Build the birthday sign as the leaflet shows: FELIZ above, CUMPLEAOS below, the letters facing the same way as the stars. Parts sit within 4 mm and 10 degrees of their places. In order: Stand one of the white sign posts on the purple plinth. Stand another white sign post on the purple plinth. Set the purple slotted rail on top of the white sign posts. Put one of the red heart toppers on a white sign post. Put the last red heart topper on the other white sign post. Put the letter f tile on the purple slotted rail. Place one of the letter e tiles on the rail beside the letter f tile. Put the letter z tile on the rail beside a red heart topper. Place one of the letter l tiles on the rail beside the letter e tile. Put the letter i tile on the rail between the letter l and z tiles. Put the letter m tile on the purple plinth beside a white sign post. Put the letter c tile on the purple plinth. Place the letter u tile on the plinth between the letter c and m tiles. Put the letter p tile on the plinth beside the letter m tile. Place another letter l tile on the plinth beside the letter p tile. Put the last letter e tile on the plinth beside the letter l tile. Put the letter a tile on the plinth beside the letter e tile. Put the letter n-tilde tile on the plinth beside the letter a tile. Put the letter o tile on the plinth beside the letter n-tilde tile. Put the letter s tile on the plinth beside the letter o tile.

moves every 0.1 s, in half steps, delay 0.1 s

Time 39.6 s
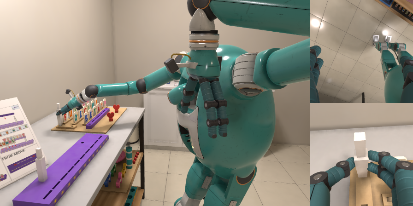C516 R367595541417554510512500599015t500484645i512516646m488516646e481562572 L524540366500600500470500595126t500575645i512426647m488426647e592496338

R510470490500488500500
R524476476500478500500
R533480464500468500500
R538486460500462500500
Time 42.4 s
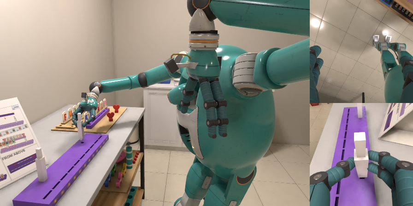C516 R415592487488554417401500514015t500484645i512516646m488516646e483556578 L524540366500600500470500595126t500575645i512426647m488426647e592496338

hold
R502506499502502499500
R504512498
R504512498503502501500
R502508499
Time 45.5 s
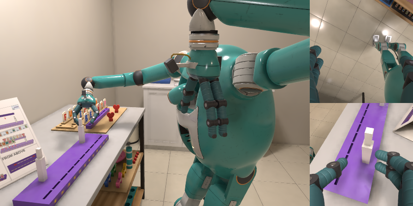C516 R416592497516565426403498476046t500468645i512531646m488531647e474551570 L524540366500600500470500595126t500575645i512426647m488426647e592496338

R499494514511464503500
R499496514510464502500
R498496517510466502500
R499496523510466506500
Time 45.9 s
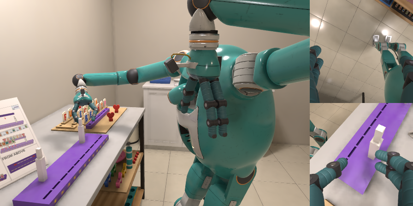C516 R416591501534571438413499451046t500468645i512531646m488531647e466547561 L524540366500600500470500595126t500575645i512426647m488426647e592496338

R499496532509466509500
R500498538507466510500
R498498539506464508500
R498502539506464508500
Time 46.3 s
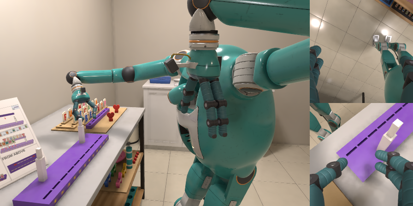C516 R416591509543577452428497431046t500468645i512531646m488531647e463543555 L524540366500600500470500595126t500575645i512426647m488426647e592496338

R497502538507464510500
R498504539507464510500
R498502539507464510500
R498502539507464510500
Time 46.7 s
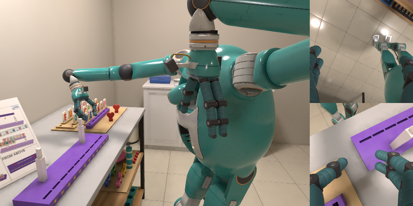C516 R416591518549581469450497414046t500468645i512531646m488531647e460540551 L524540366500600500470500595126t500575645i512426647m488426647e592496338

R497502538506464511500
R497502538507464510500
R496500539506464511500e499478507
R496500540501464511500e503474519
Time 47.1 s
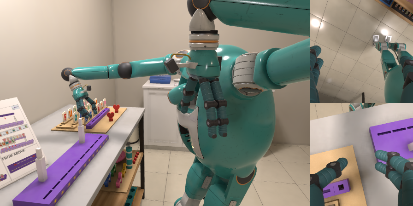C516 R415592526549586486475499403046t500468645i512531646m488531647e460536551 L524540366500600500470500595126t500575645i512426647m488426647e592496338

R497500542499464512500
R498502544497464511500
R498500544495464512500
R497500542495464512500
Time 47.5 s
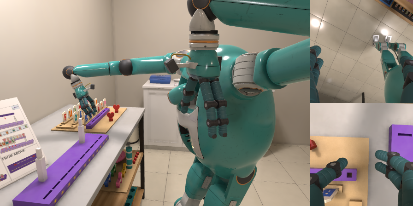C516 R415592536544590498503496400046t500468645i512531646m488531647e462534557 L524540366500600500470500595126t500575645i512426647m488426647e592496338

R496498543495466512500
R496498543494466510500
R498498544494464510500
R497500542495464512500
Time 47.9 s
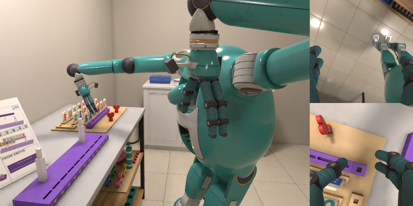C516 R414592547535594505533493406046t500468645i512531646m488531647e465532564 L524540366500600500470500595126t500575645i512426647m488426647e592496338

R497500545495464512500
R496498543495464512500
R497498542495464512500
R498498544495464512500
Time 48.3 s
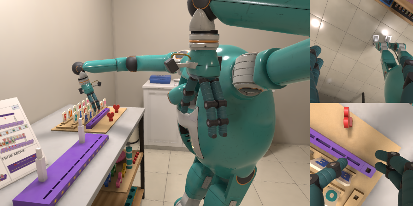C516 R413591556524597510558494419046t500468645i512531646m488531647e470530572 L524540366500600500470500595126t500575645i512426647m488426647e592496338

R497498545494466510500
R497500545494466510500
R497502542495464512500e527482533
R498502544495464512500e529484534
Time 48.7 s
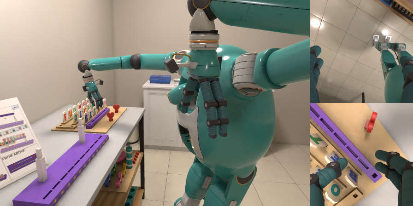C516 R412591565515598511575496434046t500468645i512531646m488531647e476527579 L524540366500600500470500595126t500575645i512426647m488426647e592496338

R498502544495464512500e530492531
R497502538494466510500
R498502530492466506500
R501508522490464503500
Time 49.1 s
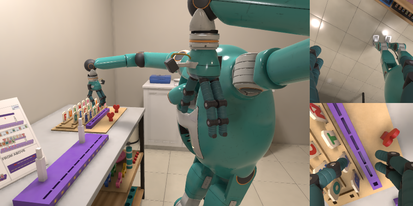C516 R411592573505599509590500457046t500468645i512531646m488531647e481525585 L524540366500600500470500595126t500575645i512426647m488426647e592496338

R498508522488464504500
R498510517488464504500
R499514514490466503500
R500520509495478503500
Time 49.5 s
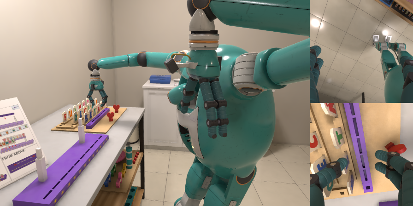C516 R411594577501600502599499483046t500468645i512531646m488531647e484526587 L524540366500600500470500595126t500575645i512426647m488426647e592496338

R501524502496492502500
R500516500
hold
hold
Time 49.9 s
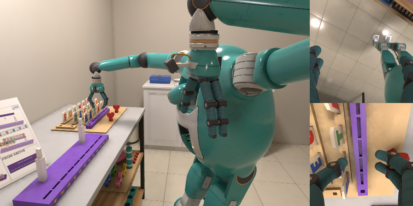C516 R411598578500600500599500489046t500468645i512531646m488531647e484527588 L524540366500600500470500595126t500575645i512426647m488426647e592496338

hold
R501512502
R500526504
R500538504
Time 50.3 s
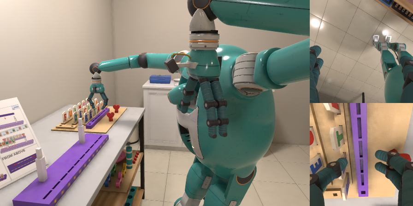C516 R411600578500600500599500489046t500468645i512531646m488531647e484528587 L524540366500600500470500595126t500575645i512426647m488426647e592496338

R499540503
R499536503
R501528502
R500516500
